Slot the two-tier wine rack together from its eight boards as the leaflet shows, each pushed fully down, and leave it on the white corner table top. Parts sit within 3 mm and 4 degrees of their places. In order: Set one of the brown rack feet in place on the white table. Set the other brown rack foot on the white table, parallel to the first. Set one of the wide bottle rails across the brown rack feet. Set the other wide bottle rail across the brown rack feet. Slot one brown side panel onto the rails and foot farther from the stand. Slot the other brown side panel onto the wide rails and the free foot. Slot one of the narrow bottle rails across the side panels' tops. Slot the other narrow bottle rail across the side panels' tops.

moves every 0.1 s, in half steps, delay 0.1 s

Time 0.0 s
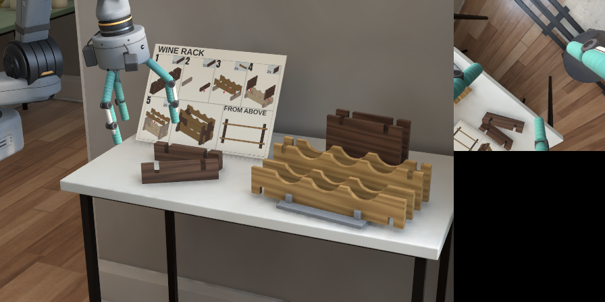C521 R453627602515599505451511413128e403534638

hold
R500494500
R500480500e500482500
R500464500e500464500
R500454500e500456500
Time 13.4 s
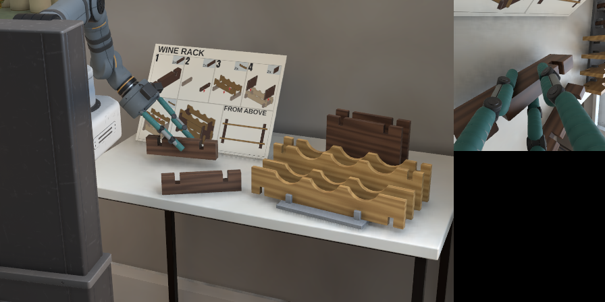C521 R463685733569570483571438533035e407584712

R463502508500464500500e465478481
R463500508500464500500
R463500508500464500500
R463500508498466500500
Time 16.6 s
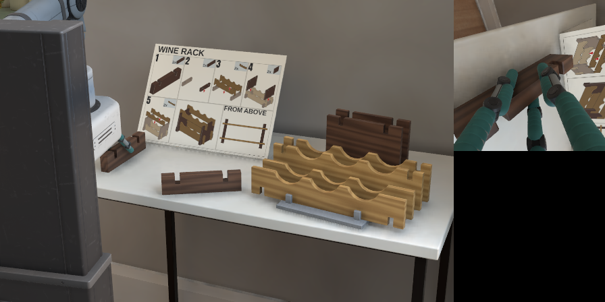C521 R421690741530571564480439576035e401579697

hold
hold
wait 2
R500502500
hold
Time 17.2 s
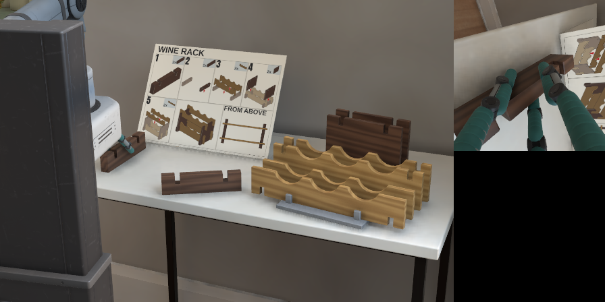C521 R421691741529571564480439577042e401580697

hold
hold
R500482500
R500460500
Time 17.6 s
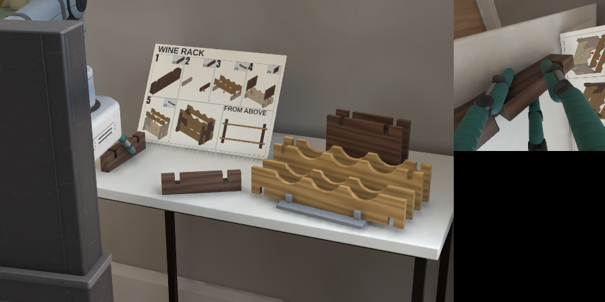C521 R421690741529571564480439576048e401580697

R502436500
R505422495500504500500
R525428478500512500500
R545444461500522500500
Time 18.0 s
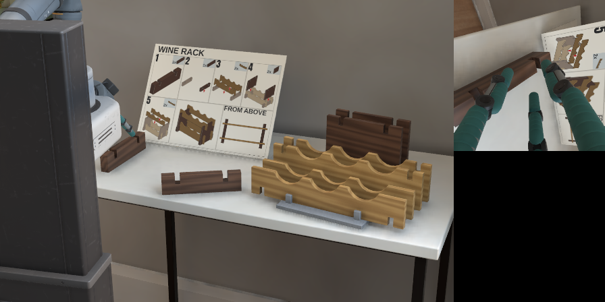C521 R422676740531571564482439577048e400567693

R559470449500530500500
R564494442500534500500
R568506439500536498500
R568508437500536498500
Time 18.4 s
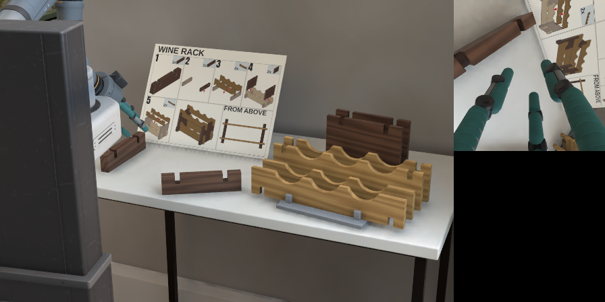C521 R435671728544571555500439579048e403559688

R568506437500536500500
R568506437500536500500
R567508435498536500500
R565508436498536500500
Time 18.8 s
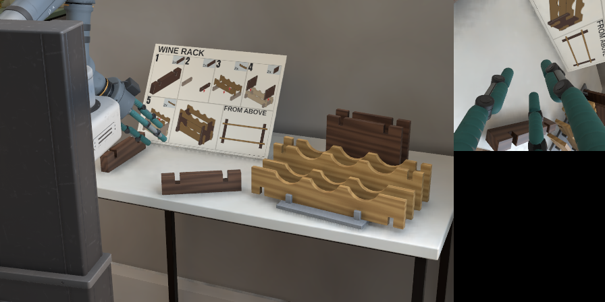C521 R450672714557571542521439576048e408560686

R565506436498536498500
R566506438498534498500
R566506438500534500500
R564506440500534500500
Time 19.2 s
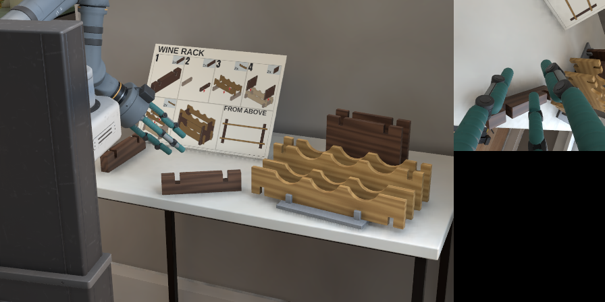C521 R464674700566571525540439569048e416562685

R562504440500534500500
R555506445498530500500
R539514462498522500500
R521518479500512500500
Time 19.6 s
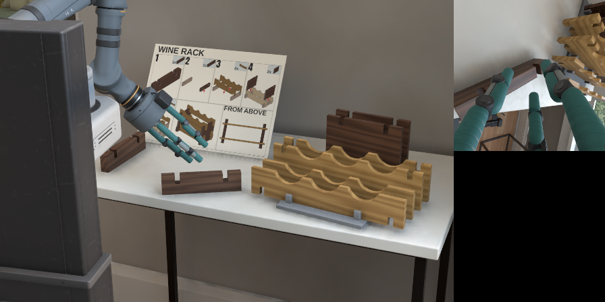C521 R477675687569572508555440557048e426563683

R509512491
R502504498500502498500
hold
R498500502500500500500
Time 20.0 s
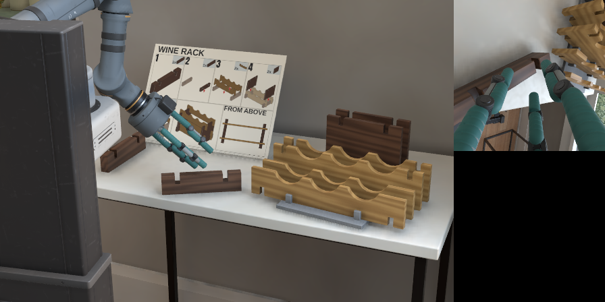C521 R479677686570571506557439555048e429565683

hold
R500502500
R500514500
R500530502
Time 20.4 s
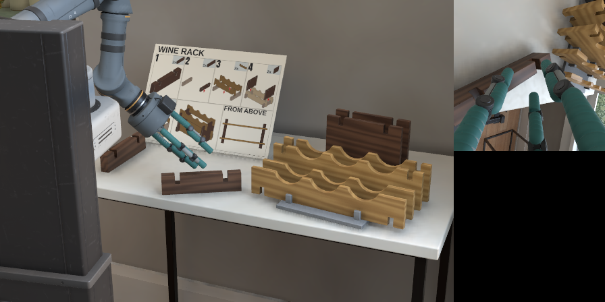C521 R479678686570571506557440555048e429566683

R500542502
R500546502
R500542500
R500534500
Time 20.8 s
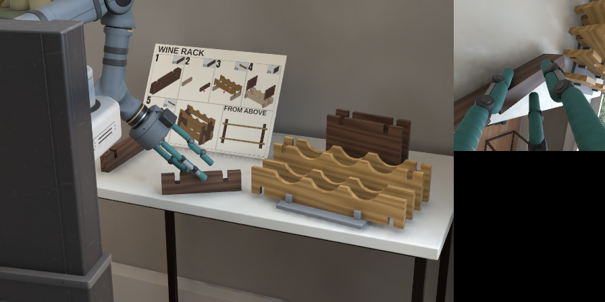C521 R479687686570571506557440555048e430574686

R500518500
hold
R498500500
R500500500500500502460
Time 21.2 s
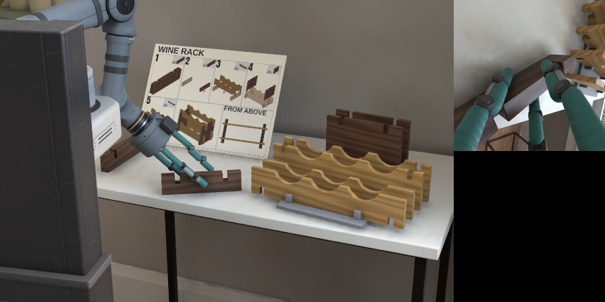C521 R479690686570571506557439555048e431579686

R500500500500500502460
R500500500500500500460
R500500500500500500460
R500500500500500500463
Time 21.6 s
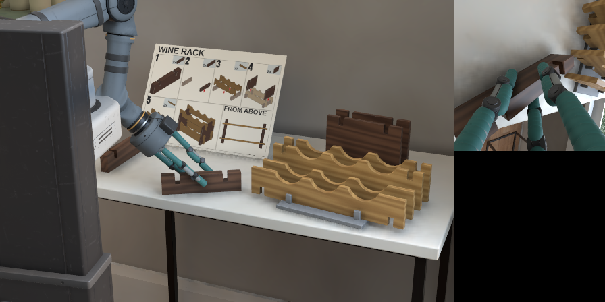C521 R479690686569572506558440555037e431579686

hold
hold
hold
R500498500
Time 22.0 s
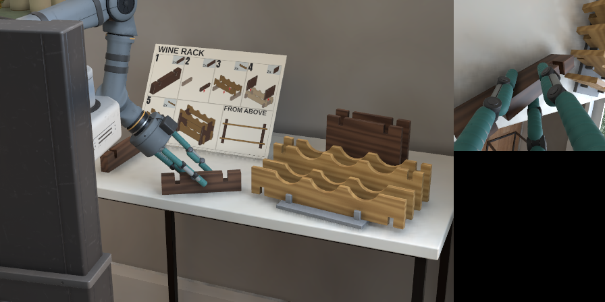C521 R479690686569572506558440555035e431579686

R500482500
R502466502500496500500
R509470509500486500500
R517482518500474500500
